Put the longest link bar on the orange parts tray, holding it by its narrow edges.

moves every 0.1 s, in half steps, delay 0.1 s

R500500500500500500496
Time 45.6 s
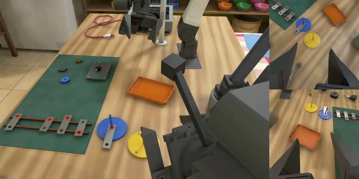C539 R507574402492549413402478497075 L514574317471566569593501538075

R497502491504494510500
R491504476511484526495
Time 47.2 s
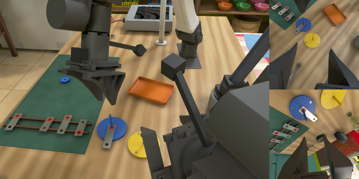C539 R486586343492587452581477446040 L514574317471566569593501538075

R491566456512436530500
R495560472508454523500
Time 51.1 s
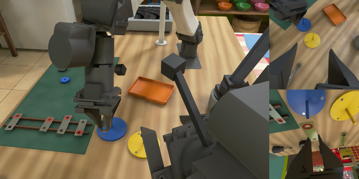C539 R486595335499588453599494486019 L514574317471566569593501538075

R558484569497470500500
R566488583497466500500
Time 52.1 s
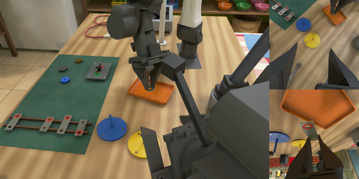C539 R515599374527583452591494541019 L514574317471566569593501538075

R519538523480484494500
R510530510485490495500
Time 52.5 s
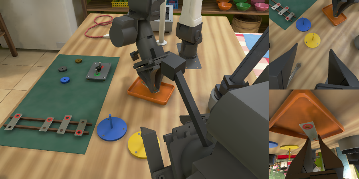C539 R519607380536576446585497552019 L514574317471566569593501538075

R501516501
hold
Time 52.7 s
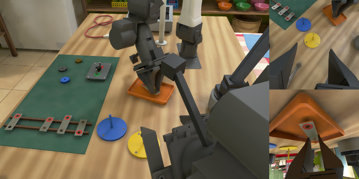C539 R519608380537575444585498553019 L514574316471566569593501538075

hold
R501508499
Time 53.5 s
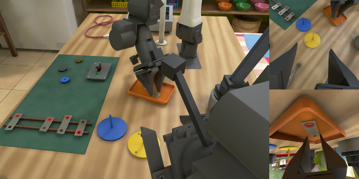C539 R519608380537575445585497553027 L514574317471566569593501538075

R486428517513500510523
R480420525514500512500
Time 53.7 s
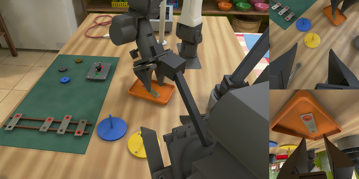C539 R518603381535578448585497552053 L514574317471566569593501538075

R478426532514498509512
R481438535513498507500
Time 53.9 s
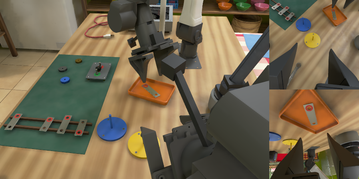C539 R516595384532581452585498553069 L514574316471566569593501538075

R481446532513500507504
R487460524508500506500
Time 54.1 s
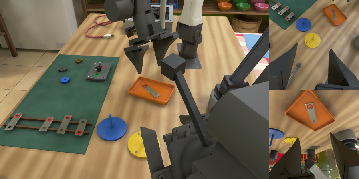C539 R514590387531584455585497553075 L514574317471566569593501538075

R488472514504500504500
R494484508
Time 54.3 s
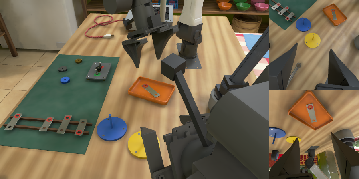C539 R513586389529586458585497553075 L514574317471566569593501538075

hold
hold
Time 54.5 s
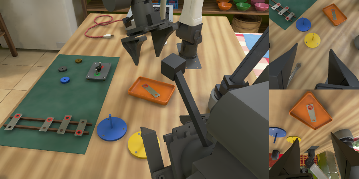C539 R513585390529586458585497553075 L514574316471566569593501538075

hold
hold
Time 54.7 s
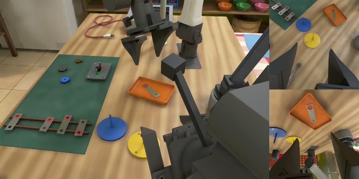C539 R513585390529586458585497553075 L514574317471566569593501538075

hold
hold
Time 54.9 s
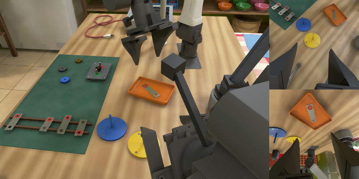C539 R513585390529586458585497553075 L514574317471566569593501538075

hold
hold
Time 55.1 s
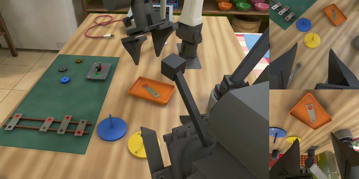C539 R513585390529586458585497553075 L514574317471566569593501538075

hold
hold
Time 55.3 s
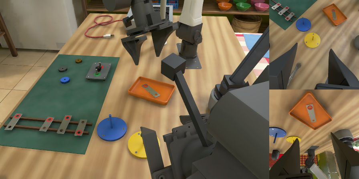C539 R513585390529586458585497553075 L514574317471566569593501538075

done
